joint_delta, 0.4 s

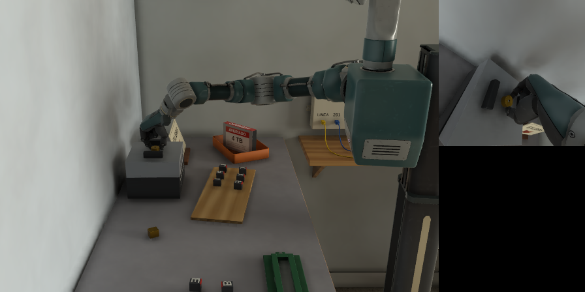R joints 73 35 -70 86 36 -86 46, 671 -181 143, -3 -29 -96, 100 -10 0, 8, tips 12 31 123, 15 64 124, 6 45 63, -10 43 56, -22 42 51. Torso joints 654. Base. Camera 273 1168 690, 13 -92 -37, -99 -14 -1

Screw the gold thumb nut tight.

R519497511507515477490504t501497500i502503501m500500500r500500500l500500500 B500500500
